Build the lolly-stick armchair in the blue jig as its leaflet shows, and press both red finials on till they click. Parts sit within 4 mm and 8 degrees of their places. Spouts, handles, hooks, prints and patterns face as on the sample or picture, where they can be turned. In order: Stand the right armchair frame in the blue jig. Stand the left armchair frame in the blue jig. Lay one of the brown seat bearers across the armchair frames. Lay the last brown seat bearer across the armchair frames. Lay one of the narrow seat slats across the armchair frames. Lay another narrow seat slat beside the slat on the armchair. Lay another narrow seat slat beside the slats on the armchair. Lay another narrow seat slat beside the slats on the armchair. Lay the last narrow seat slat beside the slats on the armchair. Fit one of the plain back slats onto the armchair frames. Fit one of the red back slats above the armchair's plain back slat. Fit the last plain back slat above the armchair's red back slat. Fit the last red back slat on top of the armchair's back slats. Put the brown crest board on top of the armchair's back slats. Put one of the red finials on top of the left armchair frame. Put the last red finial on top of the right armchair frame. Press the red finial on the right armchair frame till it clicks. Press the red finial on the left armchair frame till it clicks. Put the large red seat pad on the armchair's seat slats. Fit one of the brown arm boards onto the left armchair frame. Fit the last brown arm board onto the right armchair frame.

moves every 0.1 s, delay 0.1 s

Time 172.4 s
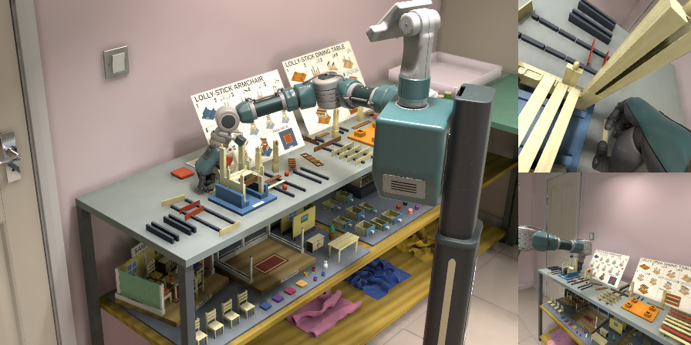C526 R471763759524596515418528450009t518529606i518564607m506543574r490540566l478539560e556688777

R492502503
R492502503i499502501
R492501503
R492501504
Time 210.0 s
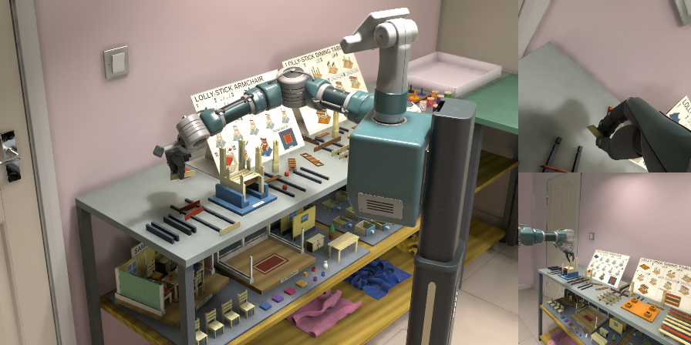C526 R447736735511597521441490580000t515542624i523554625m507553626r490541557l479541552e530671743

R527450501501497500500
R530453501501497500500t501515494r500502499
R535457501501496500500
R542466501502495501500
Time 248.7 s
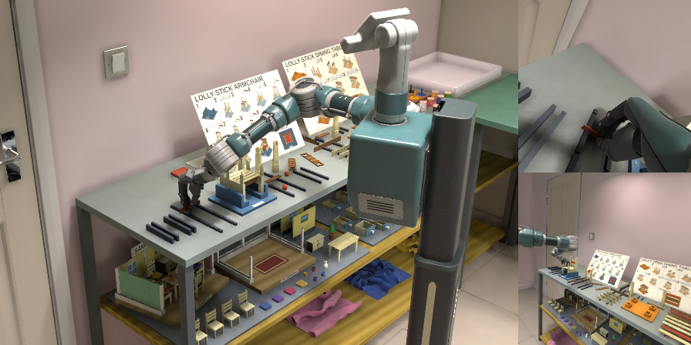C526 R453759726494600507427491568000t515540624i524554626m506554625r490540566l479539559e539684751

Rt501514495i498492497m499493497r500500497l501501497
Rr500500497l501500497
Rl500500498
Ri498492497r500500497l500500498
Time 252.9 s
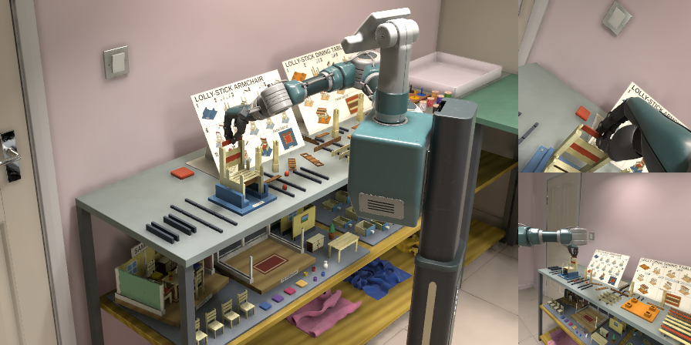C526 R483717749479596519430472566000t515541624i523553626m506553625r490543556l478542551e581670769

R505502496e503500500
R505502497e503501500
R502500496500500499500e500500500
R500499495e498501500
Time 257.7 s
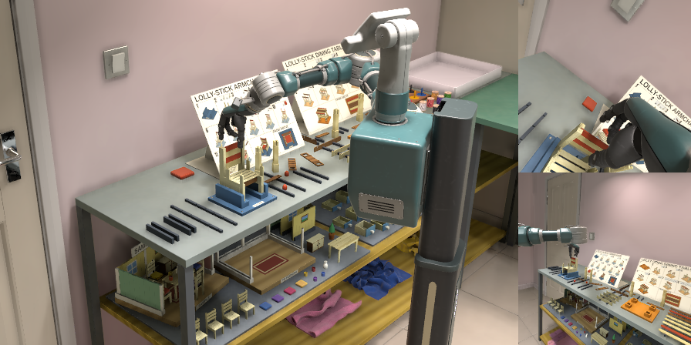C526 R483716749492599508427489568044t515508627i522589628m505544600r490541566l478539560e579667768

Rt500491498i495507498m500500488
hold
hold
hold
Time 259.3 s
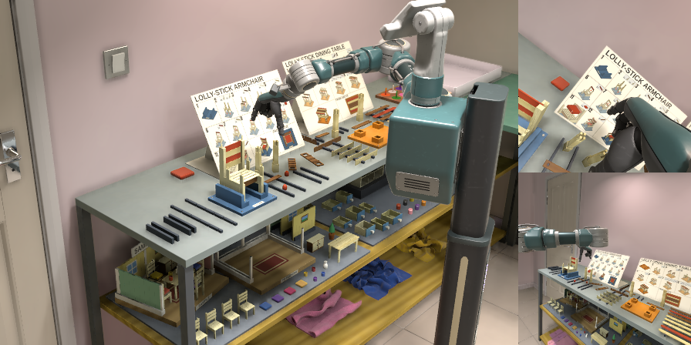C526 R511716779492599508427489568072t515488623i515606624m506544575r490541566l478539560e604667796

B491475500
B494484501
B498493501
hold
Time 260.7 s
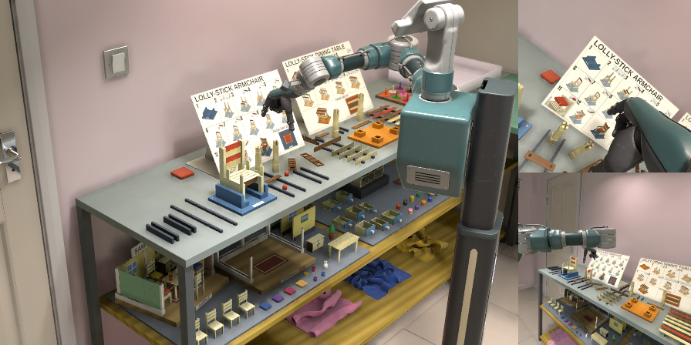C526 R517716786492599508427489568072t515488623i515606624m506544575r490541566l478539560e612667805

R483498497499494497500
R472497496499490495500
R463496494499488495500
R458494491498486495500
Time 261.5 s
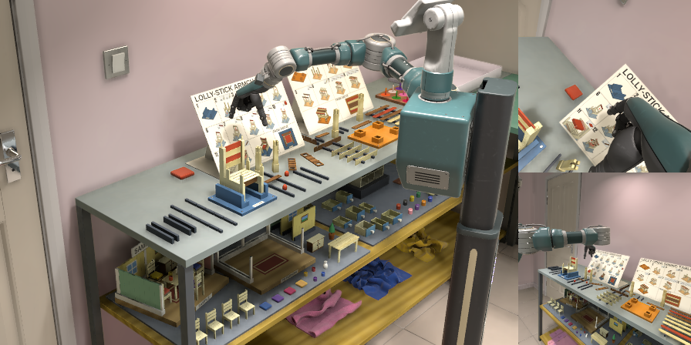C526 R492714782501600502411500545072t515488623i515606624m506544575r490541566l478539560e592665799

R490497495499496501500
R497498498
hold
hold
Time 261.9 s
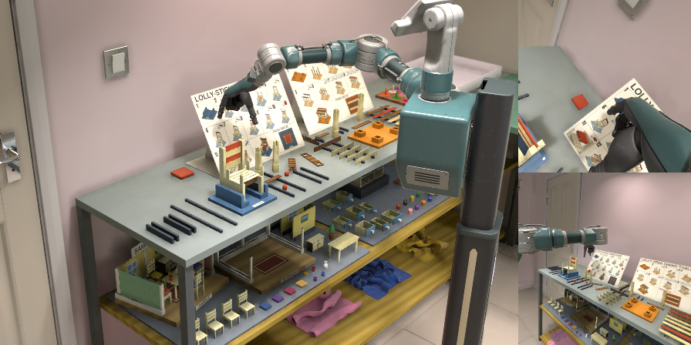C526 R486712780501600500408500538072t515488623i515606624m506544575r490541566l478539560e588665797

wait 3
R502500498
R503501498500499500500e501510502
R504501498499499500500e502515503
R506502499498499500500e504518504
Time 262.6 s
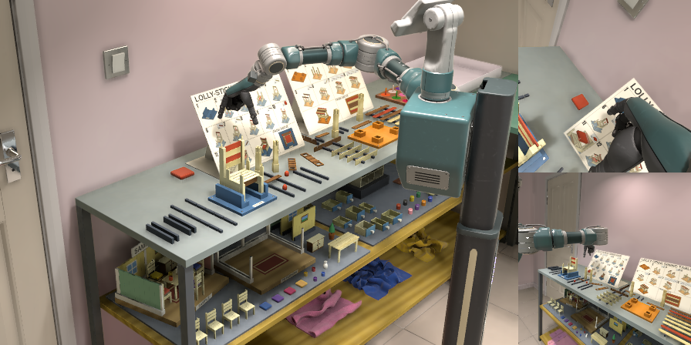C526 R487713779500600500408500538072t515488623i515606624m506544575r490541566l478539560e588667798

R508502501498500500500e505520504
R510502504498500501500e507525505
R512501508498501501500
R515500512498502501500
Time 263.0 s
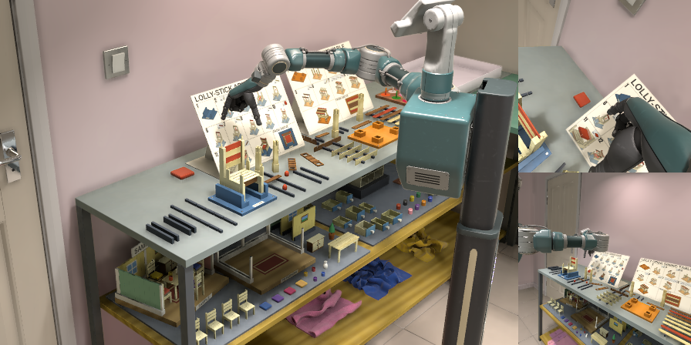C526 R490714780500600497407501538072t515488623i515606624m506544575r490541566l478539560e591675800

R518500517499503501500
R521500522499504501500
R524500526500505500500
R527499529501506500500
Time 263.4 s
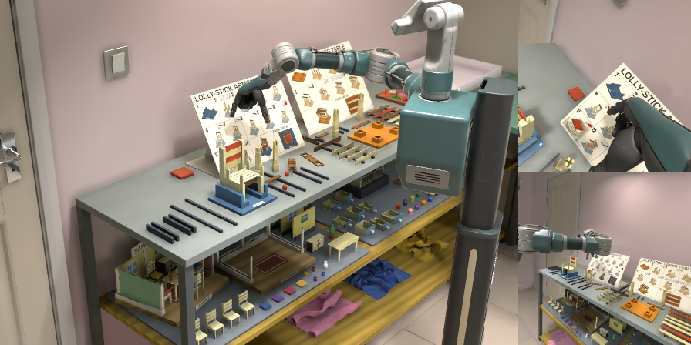C526 R497714788498600495409500542072t515488623i515606624m506544575r490541566l478539560e599677803

R530498532501507500500
R532498533502508500500
R533498532502508499500
R532498530503508498500
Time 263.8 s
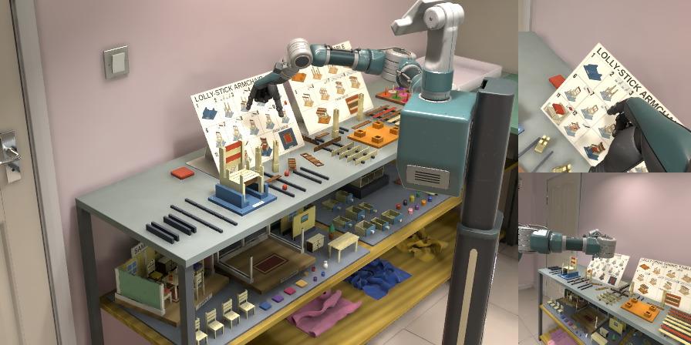C526 R509714802498600497414499551072t515488623i515606624m506544575r490541566l478539560e613678806

R530497527503507498500
R527497523503506499500
R524497519502505499500
R519497514502504499500
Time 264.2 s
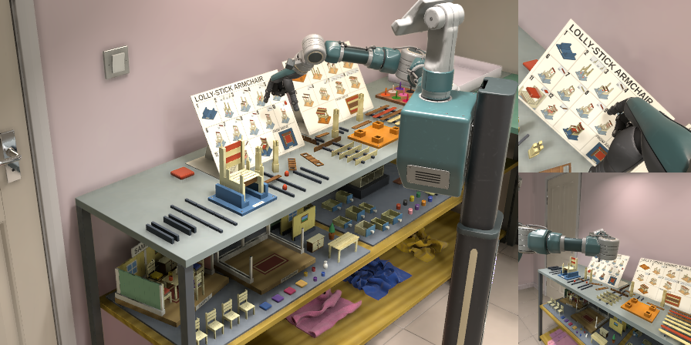C526 R522713814499600501419499559072t515488623i515606624m506544575r490541566l478539560e624678807

R512497508502503499500
R506498503
hold
hold
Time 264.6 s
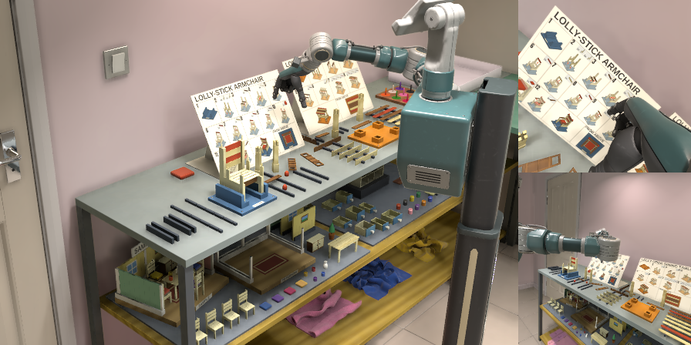C526 R528712819501600503422498563072t515488623i515606624m506544575r490541566l478539560e629678807

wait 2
R499500497
R492500493500499500500
R480500485499496500500
R466500475499494500500
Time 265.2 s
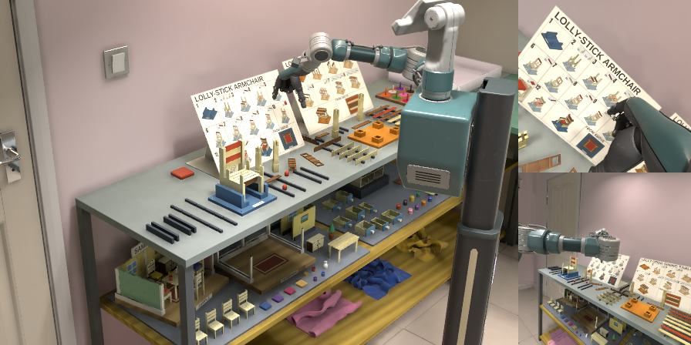C526 R526712818501600503422499562072t515488623i515606624m506544575r490541566l478539560e627678807

R456500466499492500500
R451500458499491500500e453498495
R450500452499490500500e450497491
R452498449500490501500e449498487
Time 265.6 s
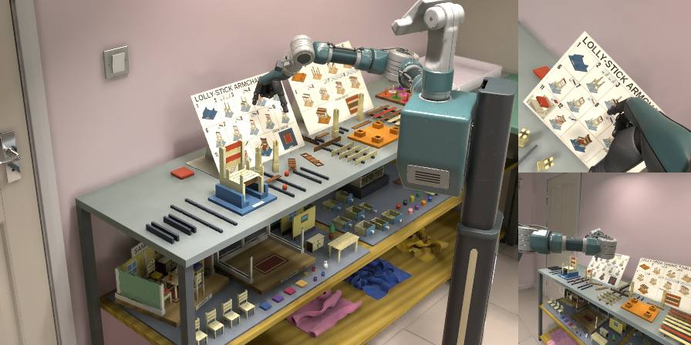C526 R509713805501600501415500553072t515488623i515606624m506544575r490541566l478539560e610678806

R457499450500491500500e454499486
R466498456500492500500e462499485
R476499465500494501500e474499488
R486499478500497501500
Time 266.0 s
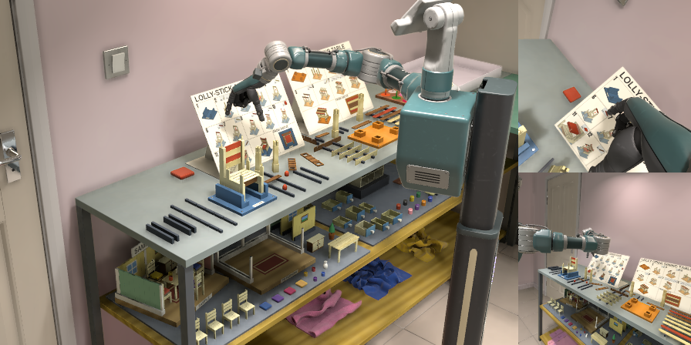C526 R490713785501600501409501541072t515488623i515606624m506544575r490541566l478539560e591677800

R495499490
hold
hold
hold
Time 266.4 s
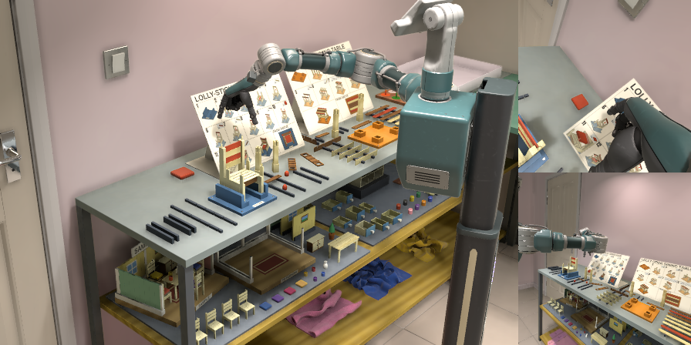C526 R486712779501600501408500539072t515488623i515606624m506544575r490541566l478539560e586676798

hold
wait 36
R501499499t500503501i500497501
R504500502t500511502i500488502
R509501507501501500500t500515501i500483499
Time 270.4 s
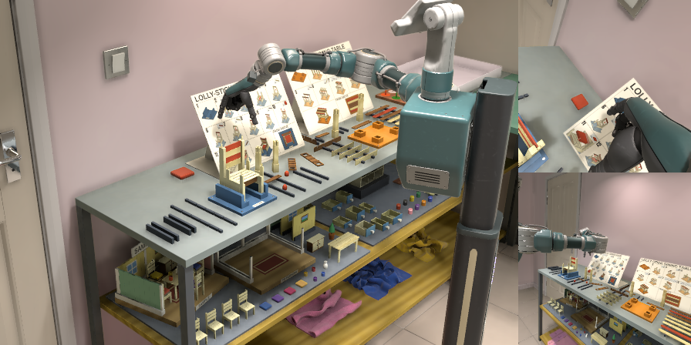C526 R486712780501600501408500539069t515489624i515604624m506544575r490541566l478539560e586676798

R517502514501503500500t500512499i500486496
R524503520500505500500t500509494i500489488
R531504528500506500500t500509489i501489485
R536506533501507500500t501511484i501490488
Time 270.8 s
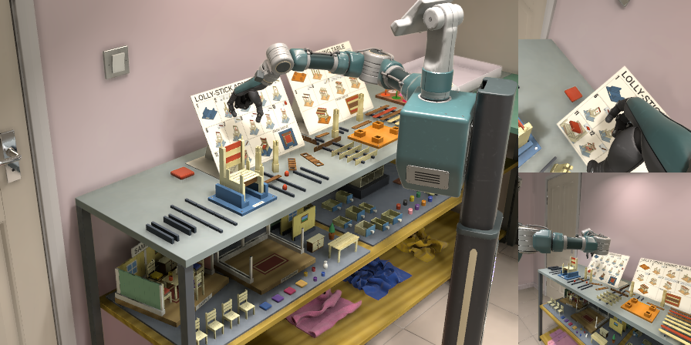C526 R494714787501600501410500544041t515506621i515582617m506544575r490541566l478539560e593677801

R540506536501508500500t501510487i501490494
R541506536501508500500t501512493i500498499e544499510
R541506537501508500500i501496500
R540507537501508500500t500500499i501496499m500500499r500500499
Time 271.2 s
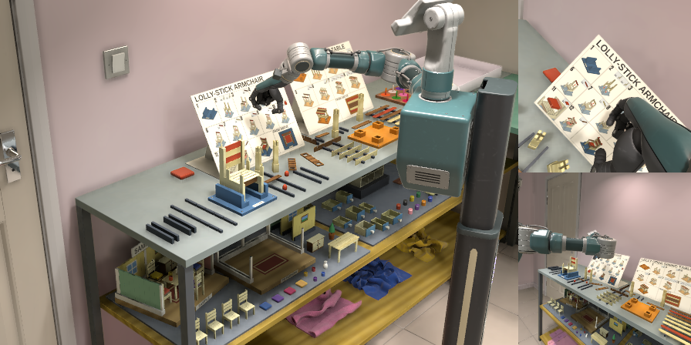C526 R511717803500600503416499554022t516521607i516573608m506544575r490541566l478539560e611678806

R540507537501508499500t500497500i501498500r500499500
R540507537501508499500t500501500i500499500
R540506536501508500500
R541506536501508500500t500502500
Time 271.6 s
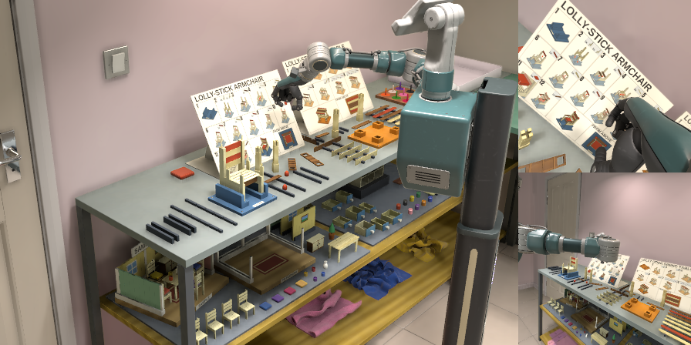C526 R528720820501600504423499563020t517522607i517570608m506544574r490540566l478539560e628679807

R541506537501508500500t500501499i500497499r500501499l500500499
R540506537501508500500i499500500r500501500l501500500
R540507537501508500500i500501500
R540506537501508500500
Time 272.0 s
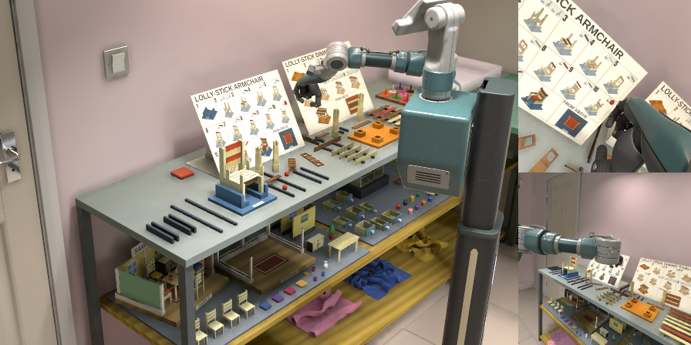C526 R546723836502600505430498572018t516523606i517569607m506543574r490540566l479539559e643678805

R541506537501508499500
R540506537501508499500
R540507537501508500500
R540507537501508500500
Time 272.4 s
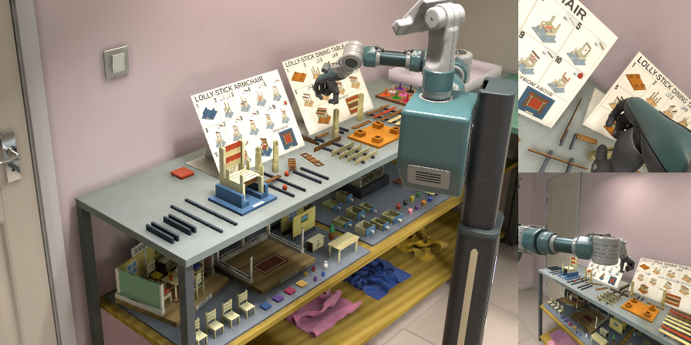C526 R563726852503600506439497579018t516524606i517570608m506543574r490541566l479539560e654677802

R541506537501508500500
R541506537501509500500
R541506537501509499500
R539506536501508499500
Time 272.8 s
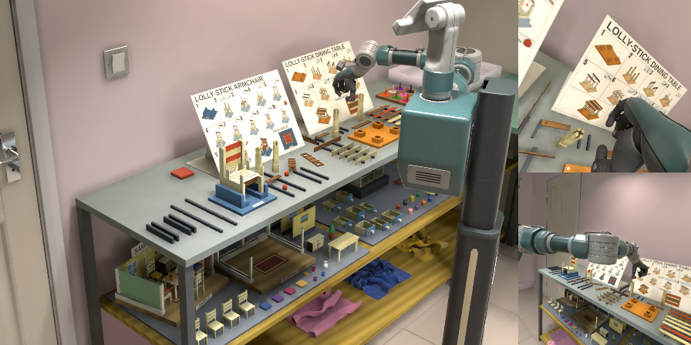C526 R580729869504600506450497586018t516524606i517570608m506543574r490541566l479539560e660675799

R537505535501507500500e502503500
R535505532501507500500
R529504526501506500500
R523503519501505500500
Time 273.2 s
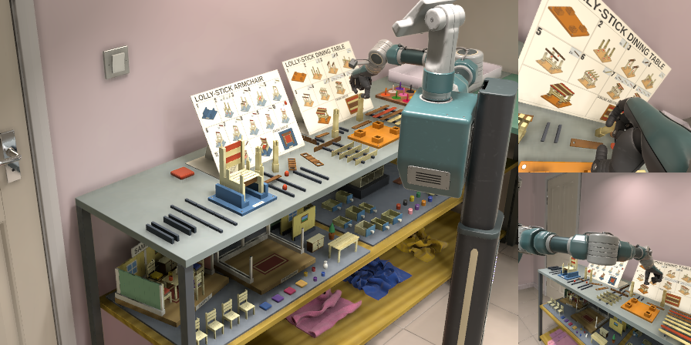C526 R596731884505600506459496591018t516524606i517570608m506543574r490541566l479539560e662676799

R516501513501503500500
R510500508501502499500
R505500503
hold
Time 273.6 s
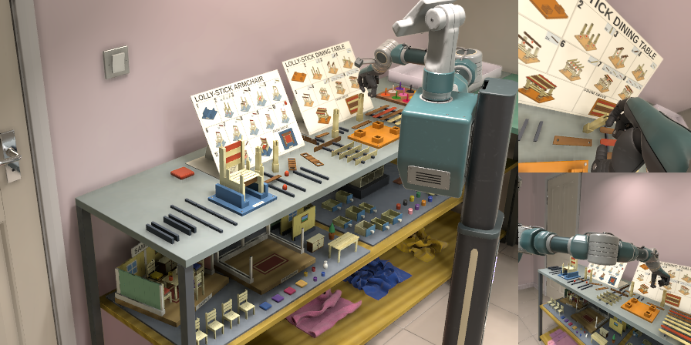C526 R602732889506600507463496593018t516524606i517570608m506543574r490541566l479539560e661676799

hold
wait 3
R499498498
hold
hold
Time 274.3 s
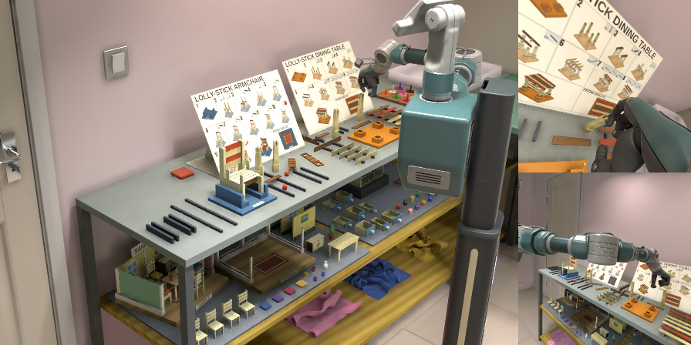C526 R602732889506600507463496593018t516524606i517570608m506543574r490541566l479539560e661676799

hold
R500501497499499500500i500499500
R499502495497498499500t500503500i500497499m500500499r500500498l500500499
R498504493495496497500t500500501i500499500m500500501r500499500l499500500
R496506492494494496500t500502500i500498499m500500499r500500499l500500499
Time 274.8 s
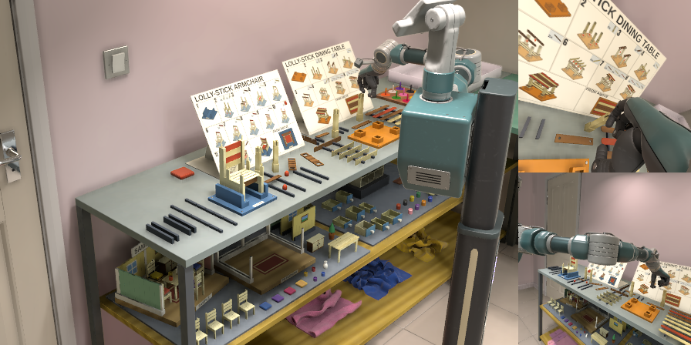C526 R602733888507600504461499592016t517525606i517568607m506543573r490540565l479539559e660676799

R494508490492492495500t501500500i500500501m500500501r500500501l500500501
R494510488491491494500
R494512489492491493500
R495515491493492494500
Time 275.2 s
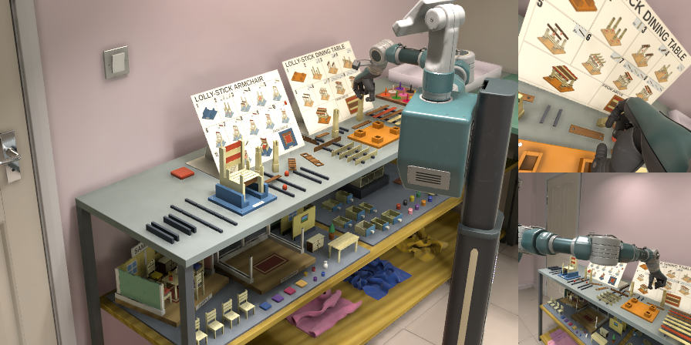C526 R599737884515599494451513586016t517525606i517569608m506543574r490540566l479539560e656677801

R496522492495495496500
R498528494497497497500
R500529497e489503504
R500526498e490503503
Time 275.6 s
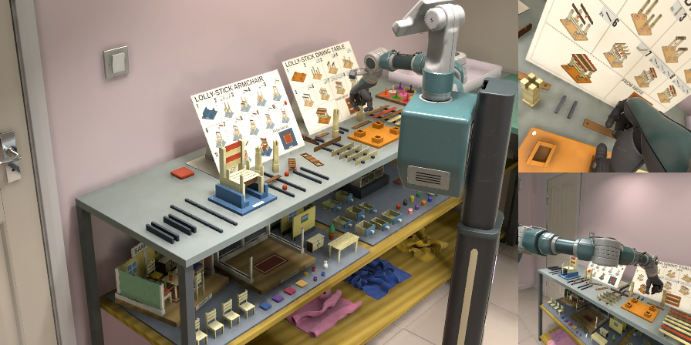C526 R598747882522597488446522581016t517525606i517569608m506543574r490540566l479539560e651679803

R501519498500500500500e493503502
R501512498e495503502
hold
hold
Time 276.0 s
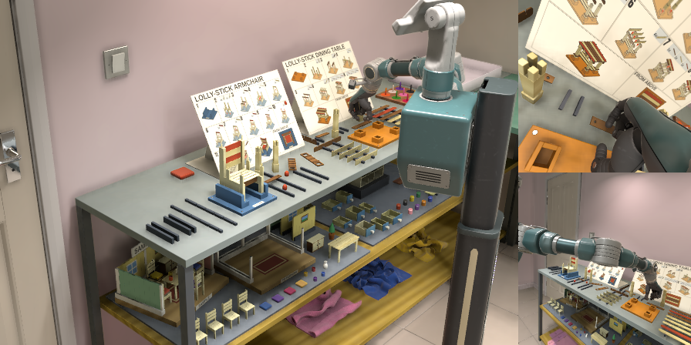C526 R598755882522597488446522581016t517525606i517569608m506543574r490540566l479539560e649680803

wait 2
R500500498
R500502498
R500503497
R499504497
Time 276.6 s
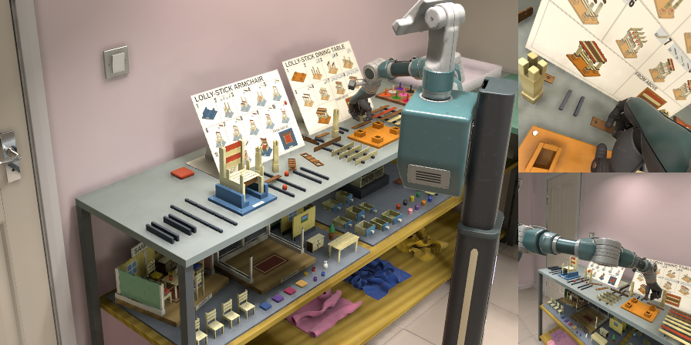C526 R598756882522597488446522581016t517525606i517569608m506543574r490540566l479539560e648680804

R499504496
R500505497
R501505498
R500504498
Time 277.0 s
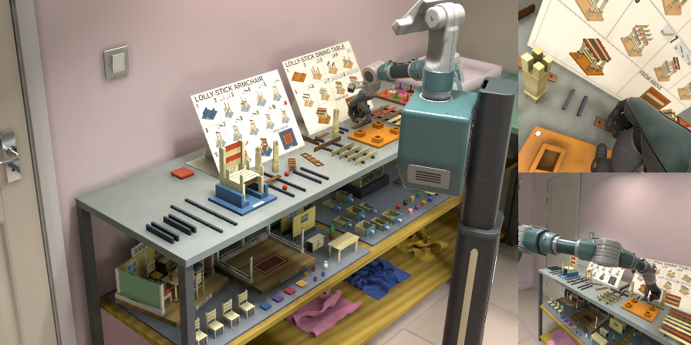C526 R598758881522597488446522581016t517525606i517569608m506543574r490540566l479539560e648681804

R500503498
R501503498
R501503498
R500502498
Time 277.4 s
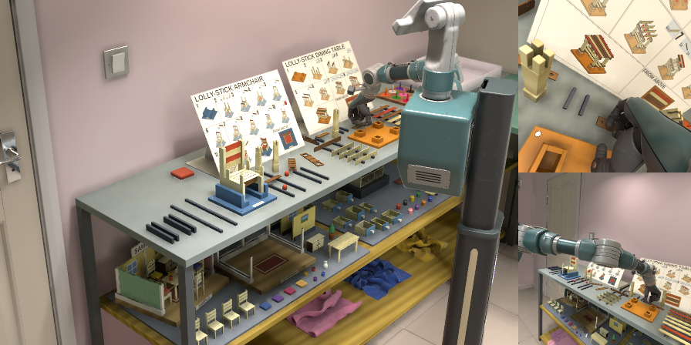C526 R598760881522597488446522581016t517525606i517569608m506543574r490540566l479539560e647681804

R500502498
R500502498
R501502499
R501502498
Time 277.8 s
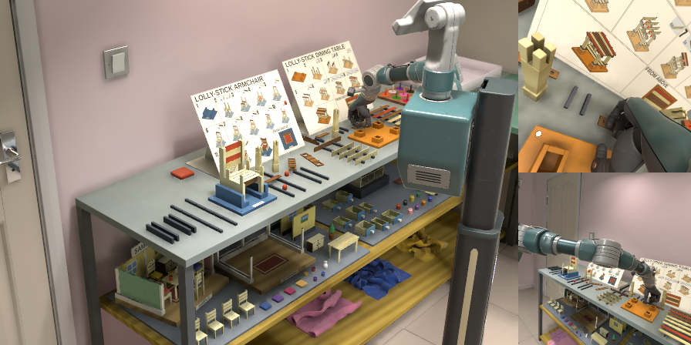C526 R598761881522597488446522581016t517525606i517568608m506543574r490540566l479539560e647681804

R500499498
hold
Ri500501500
hold
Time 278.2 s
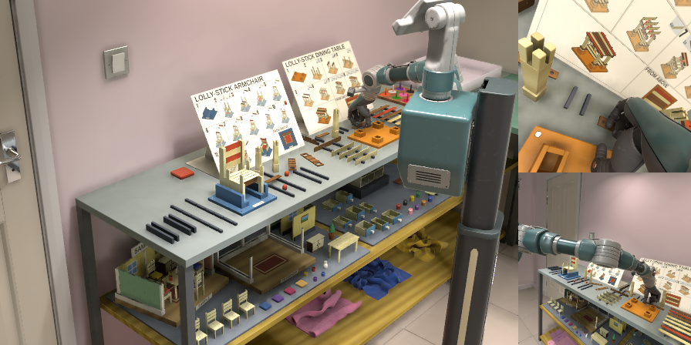C526 R598761881522597488446522581015t517525606i517568608m506543574r490540566l479539560e647682804

hold
Ri499501500
R500499497
R497500496i499501501
R494500495
R492500495
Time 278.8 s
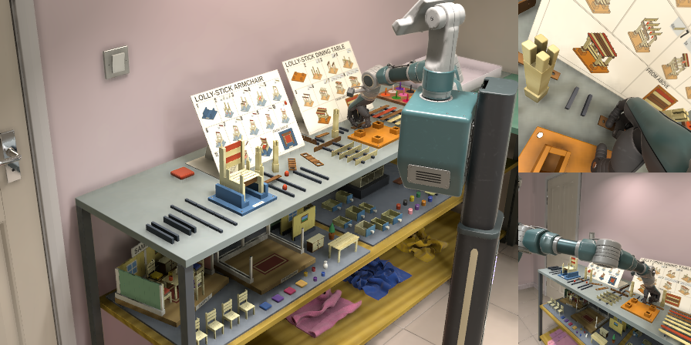C526 R597761881522597488446522581016t517525606i517569607m506543574r490540566l479539560e647682804

R492501495
R493501495
R493500494
R492500494
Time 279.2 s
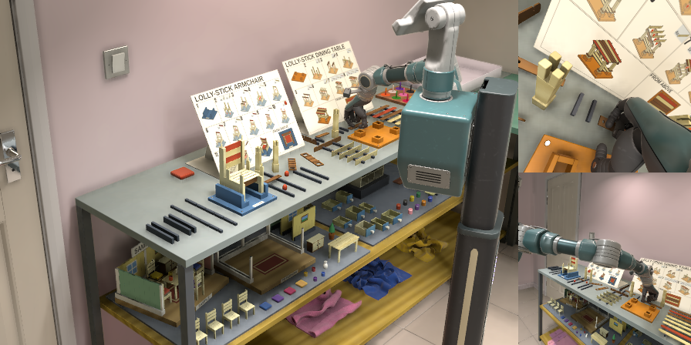C526 R594761879522597489446522581016t517525606i517568607m506543574r490540566l479539560e646682804

R493501495
R496501496
hold
hold
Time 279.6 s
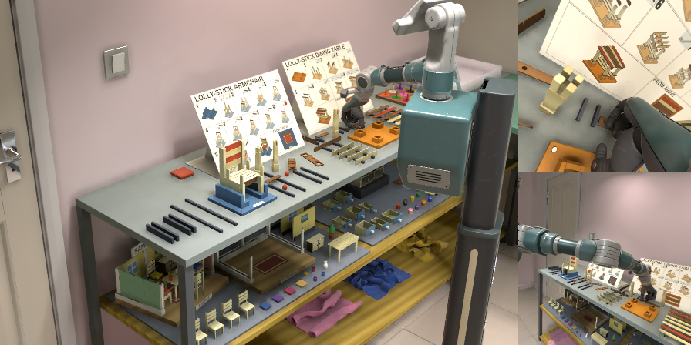C526 R591762878522597489446522581016t517525606i517568607m506543574r490540566l479539560e645682804

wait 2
R501496498
R501492499
R501488501501499501500
R501487503503497501500
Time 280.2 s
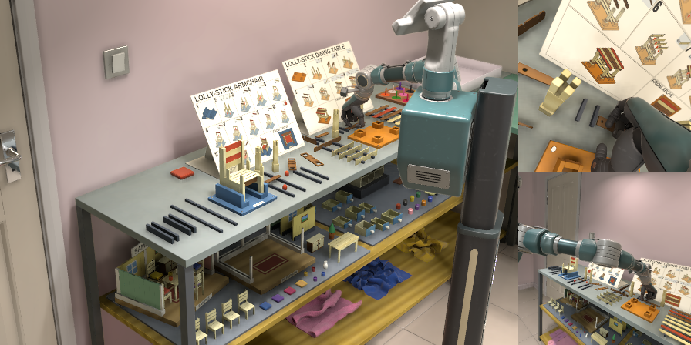C526 R591760879522597488446522581016t517525606i517569608m506543574r490540566l479539560e645682804

R502490506505494501500i500499499
R502495509506492502500
R504497511507491503500
R504497511508491503500
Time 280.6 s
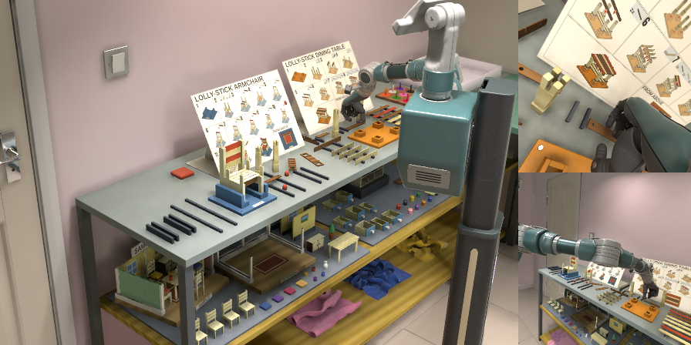C526 R592757883520598497438515577016t517525606i517569607m506543574r490540566l479539560e647681804

R503496510507492503500
R502497507506493502500
R502498505504495502500
R501498502503497501500
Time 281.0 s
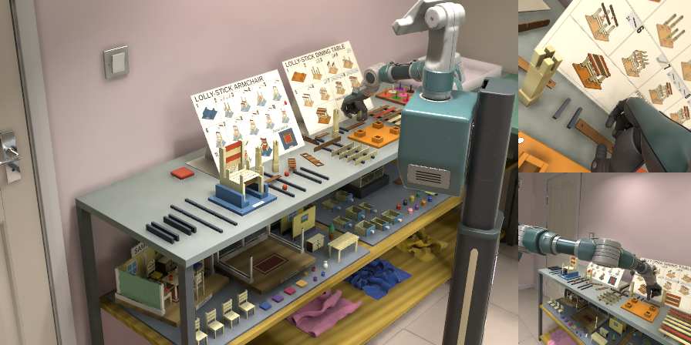C526 R593756888516598509429506570016t517525606i517569607m506543574r490540566l479539560e649681803

R500498500
hold
hold
R501500498
R501502498500500501500
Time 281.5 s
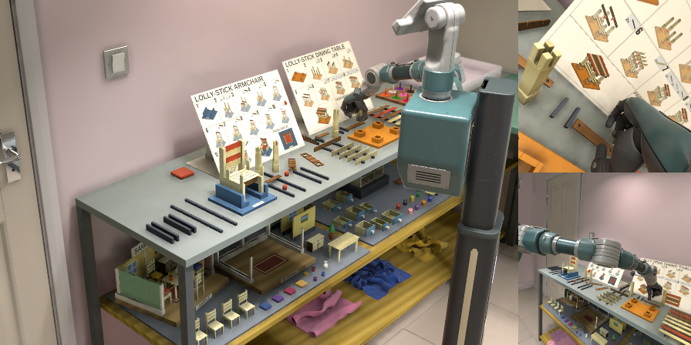C526 R593756889516598511428504569016t517525606i517569607m506543574r490540566l479539560e649681803

R500503498
R500504498
R500505498501500500500
R500505499
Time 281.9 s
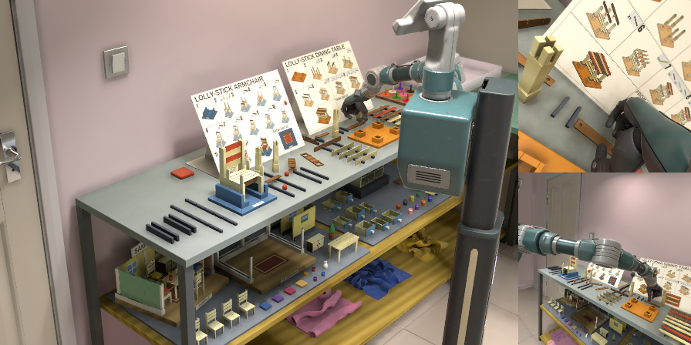C526 R593758889515598511428503569016t517525606i517569607m506543574r490540566l479539560e648681803

R500505499501500500500
R500504499
R500504498501500501500
R501505498
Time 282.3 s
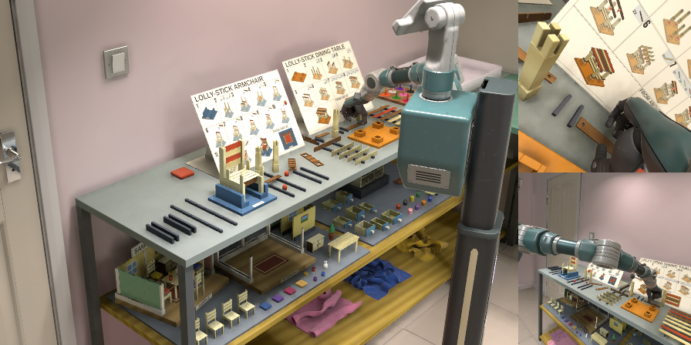C526 R593760889515598512428502569016t517525606i517569607m506543574r490540566l479539560e647682804

R501505498
R500504498
R500503497
R500502497
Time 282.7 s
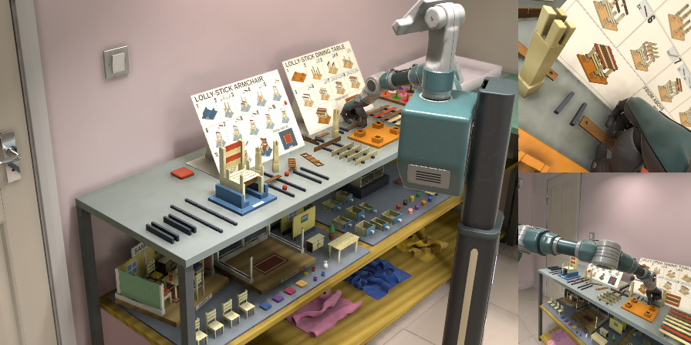C526 R593763889514598512428502569016t517525606i517569607m506543574r490540566l479539560e647683804

R500501498
R500498498
hold
hold
